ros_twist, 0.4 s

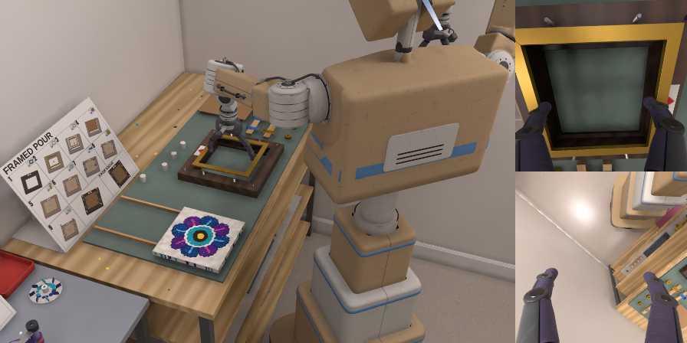R 362 -362 1144, 0 0 -100, 0 100 0, 126, tips 0 -74 146, 0 74 147. L 476 295 863, 0 0 -100, 64 77 0, 126, tips 0 72 145, 0 -83 141. Base. Camera -967 713 1937, 75 -27 -61, -34 -94 1

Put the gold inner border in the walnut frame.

right_twist: {linear: {x: 0.000, y: 0.000, z: 0.000}, angular: {x: 0.00, y: 0.00, z: 0.00}}
right_gripper: {position: 0.126}
right_thumb: {thumb_x: 0.000, thumb_y: 0.000, thumb_z: 0.000}
right_index: {index_x: 0.000, index_y: 0.000, index_z: 0.000}
left_twist: {linear: {x: 0.005, y: -0.005, z: -0.010}, angular: {x: 0.02, y: -0.01, z: 0.00}}
left_gripper: {position: 0.126}
left_thumb: {thumb_x: 0.000, thumb_y: 0.000, thumb_z: 0.000}
left_index: {index_x: 0.000, index_y: 0.000, index_z: 0.000}
cmd_vel: {linear: {x: 0.000, y: 0.000}, angular: {z: 0.000}}
